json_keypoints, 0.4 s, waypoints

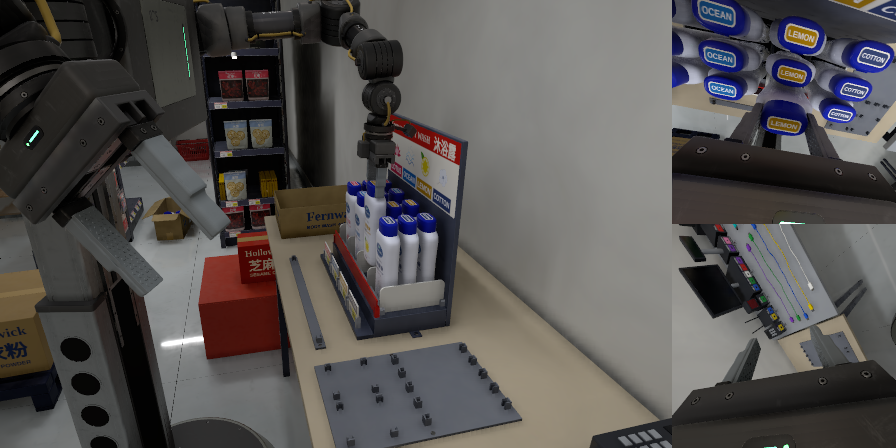R 312 -563 475, 63 -14 -77, -75 16 -64, 70. L 517 145 292, -4 -1 -100, 22 -98 0, 57. Base. Camera 430 -843 607, -1 93 -38, 100 0 -1
{"right": {"points": [237.3, -546.1, 566.7, 346.3, -570.1, 503.5, 278.6, -555.3, 445.7]}, "left": {"points": [522.6, 146.4, 411.5, 525.9, 107.8, 291.5, 508.9, 183.0, 291.6]}, "base": [0.0, 0.0, 0.000]}

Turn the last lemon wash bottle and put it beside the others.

{"right": {"points": [236.6, -546.0, 566.8, 345.8, -570.1, 503.9, 277.6, -555.4, 445.6]}, "left": {"points": [522.2, 146.7, 362.7, 524.5, 112.7, 242.8, 509.7, 178.6, 242.9]}, "base": [0.5, 0.0, 0.000]}
